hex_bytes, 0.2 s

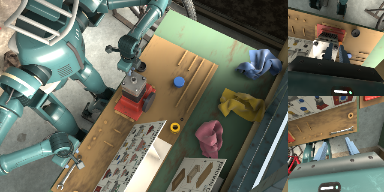R -295 1481 393, -1 100 1, -51 1 -86, 58. L -68 1469 769, 0 100 0, 52 0 86, 21. Base. Camera 1696, -1 91 40, 100 1 0

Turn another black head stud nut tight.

8008008008008008007987FB7FA7FE7FF803279CF1800800800
